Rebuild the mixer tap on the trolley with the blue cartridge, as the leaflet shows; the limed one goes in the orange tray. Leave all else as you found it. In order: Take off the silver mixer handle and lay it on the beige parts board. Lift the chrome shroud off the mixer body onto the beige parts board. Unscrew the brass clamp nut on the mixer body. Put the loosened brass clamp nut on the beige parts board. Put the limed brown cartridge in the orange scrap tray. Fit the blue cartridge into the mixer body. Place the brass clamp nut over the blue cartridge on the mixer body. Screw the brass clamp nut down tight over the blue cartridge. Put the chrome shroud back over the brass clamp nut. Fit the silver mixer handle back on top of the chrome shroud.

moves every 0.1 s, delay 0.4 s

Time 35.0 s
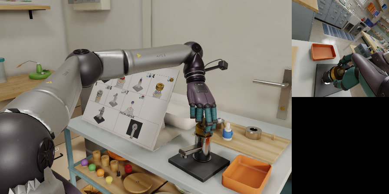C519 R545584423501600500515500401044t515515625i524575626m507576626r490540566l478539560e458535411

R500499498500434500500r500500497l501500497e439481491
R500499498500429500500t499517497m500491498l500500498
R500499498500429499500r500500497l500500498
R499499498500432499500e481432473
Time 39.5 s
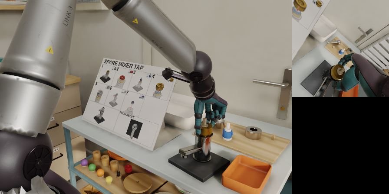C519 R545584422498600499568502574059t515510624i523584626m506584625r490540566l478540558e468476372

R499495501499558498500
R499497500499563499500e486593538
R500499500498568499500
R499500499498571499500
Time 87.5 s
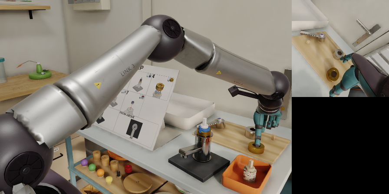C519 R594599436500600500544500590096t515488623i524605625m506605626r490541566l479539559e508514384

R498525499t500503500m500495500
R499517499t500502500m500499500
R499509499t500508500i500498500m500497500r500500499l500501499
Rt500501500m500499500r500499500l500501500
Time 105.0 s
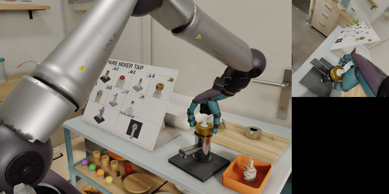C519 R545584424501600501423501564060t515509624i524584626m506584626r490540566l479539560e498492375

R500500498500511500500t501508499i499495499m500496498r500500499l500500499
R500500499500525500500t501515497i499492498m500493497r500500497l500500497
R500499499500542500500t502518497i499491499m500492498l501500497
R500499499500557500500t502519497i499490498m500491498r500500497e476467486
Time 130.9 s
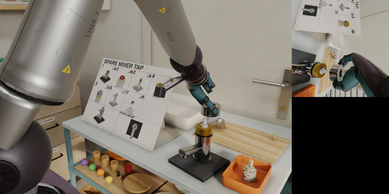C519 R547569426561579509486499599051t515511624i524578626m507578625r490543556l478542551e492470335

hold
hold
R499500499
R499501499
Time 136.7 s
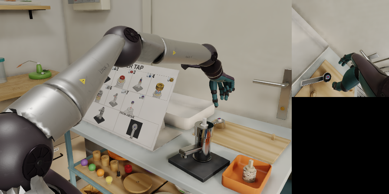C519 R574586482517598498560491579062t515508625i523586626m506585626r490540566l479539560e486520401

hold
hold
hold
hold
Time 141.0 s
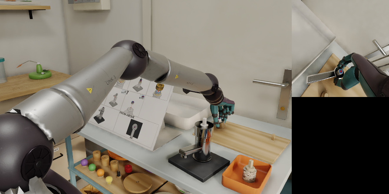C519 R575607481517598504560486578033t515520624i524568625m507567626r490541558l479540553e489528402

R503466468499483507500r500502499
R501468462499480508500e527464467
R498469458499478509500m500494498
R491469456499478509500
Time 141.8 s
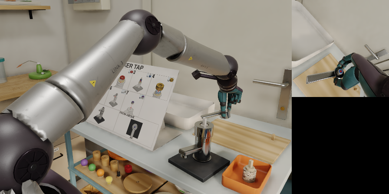C519 R576590469507600505542492590032t516520624i524568625m506567626r490543556l478542551e497510390

R466475454499487506500
R465475454499488506500e486467472
R465475454499488506500e484469474
R465475454499488506500
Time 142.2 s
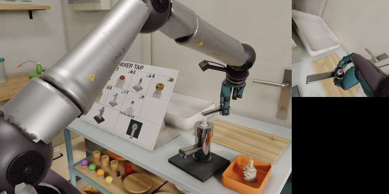C519 R569580454498600505522496597032t516520624i524568625m506567626r490543556l478542551e500497378

R465476455499488505500
R469484460499490505500
R476498469499492504500
R485507479499495503500
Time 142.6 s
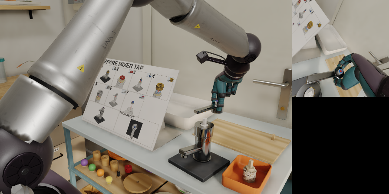C519 R558572439491600503508497600032t516520624i524568625m506567626r490543556l478542551e495485368

R492508488499497502500
hold
hold
hold
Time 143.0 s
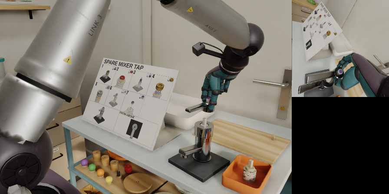C519 R547567426487599502496498600032t516520624i524568625m506567626r490543556l478542551e491477359

hold
R500502500500500498500
R499504500500500497500
R498507500500500496500
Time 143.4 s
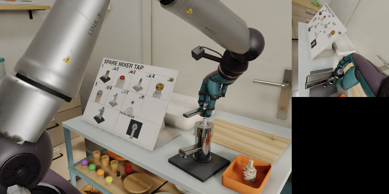C519 R545569423485599500494499600032t516520624i524568625m506567626r490543556l478542551e491476359

R498509500500500496500
R499512500
R499513500
R500514499
R500514499
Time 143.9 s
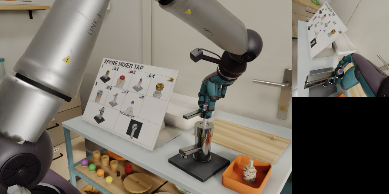C519 R545570424487599500494499600032t516520624i524568625m506567626r490543556l478542551e490476359

R500510498
hold
R499501499
hold
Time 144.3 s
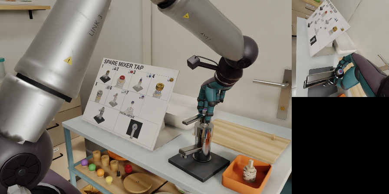C519 R545574424490599500494499600032t516520624i524568625m506567626r490543556l478542551e491477359

hold
Rt499506499i500497499m500497499
Rt500501500i500500501m500500501
Rt500498500i500502500m500502500
Rt500496500i500504500m500504500
Rt500490500i500512499m500514499r500499502l500499501
Rt500486500i500516500m500518500r500498505l501497503
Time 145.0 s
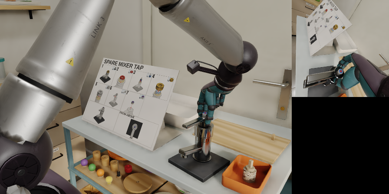C519 R545577424490599500494499600033t516520624i524568625m506567626r490543556l478542551e492478360

Rt500493500i500512500m500513500r500499504l500499504
Ri500505500r500498506l500499503
Rr500499505l500501504
Rr500499504
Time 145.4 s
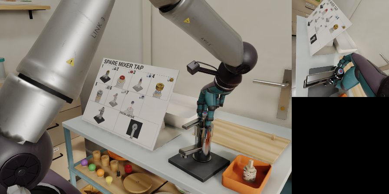C519 R545577424490599500494499600049t515513625i524577626m506577626r490543557l478541551e492478360

Rr500500502
Rr500500502l500500501
R500493499r500500501
R500482499l500499501
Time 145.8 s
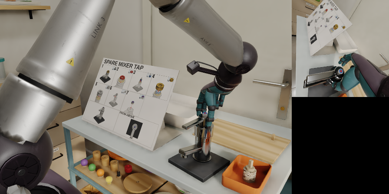C519 R545577424490599500494499600062t515508624i524585626m506586626r490540564l478540556e492478360

R498469497t500499500i500501500m500501500
R494460494
R487457486t500495500i500506500m500505500l501500501e475482485
R477460475
R469464466t500491500i500509500m500509500
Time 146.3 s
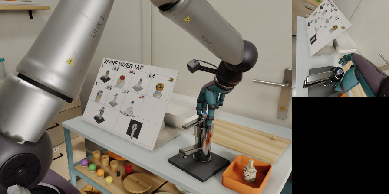C519 R545575424490599500494499600062t515508624i524585626m506586626r490540566l478540558e492477359

R464467460
R463471460t500492500i500507500m500507500
R466475464m500504499
R474482472
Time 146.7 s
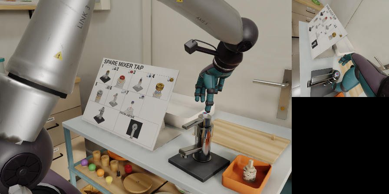C519 R542562420490599500494499600071t515504625i524590626m506590626r490540566l479540559e484471354

R485489483
hold
hold
hold
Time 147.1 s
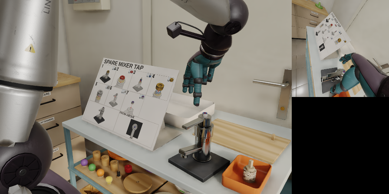C519 R530552408490600501494499600089t515495625i524599626m506598626r490540566l479540559e471464342

hold
hold
hold
hold
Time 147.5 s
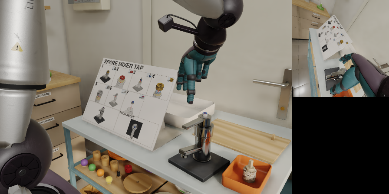C519 R527550404490599500494499600090t515494625i524599626m506599625r490540566l479540559e467462338

hold
hold
hold
hold
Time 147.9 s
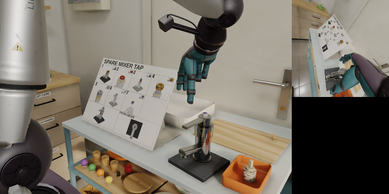C519 R527550404490599500494499600090t515494625i524599626m506599625r490540566l479540559e467462338

hold
hold
hold
hold
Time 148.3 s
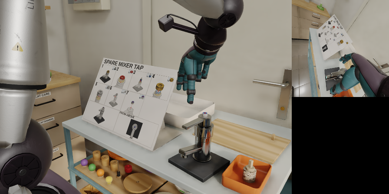C519 R527550404490599500494499600090t515494625i524599626m506599625r490540566l479540559e467462338

done
